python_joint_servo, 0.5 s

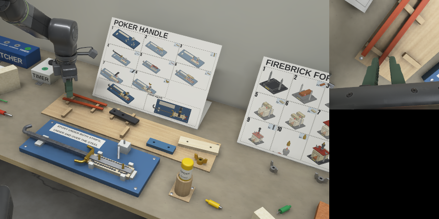R joints 22 56 71 0 53 59, 582 -279 55, 0 0 -100, -99 -15 0, 19. Torso joints 472. Base. Camera -494 -298 772, 77 -24 -59, -23 -97 10
arm.servo_j([0.380, 0.975, 1.235, -0.002, 0.931, 1.038])
arm.gripper.move(0.019)
torso.move(0.472)
base.move(0.000, 0.000, 0.000)

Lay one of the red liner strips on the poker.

arm.servo_j([0.358, 0.986, 1.227, 0.003, 0.931, 0.448])
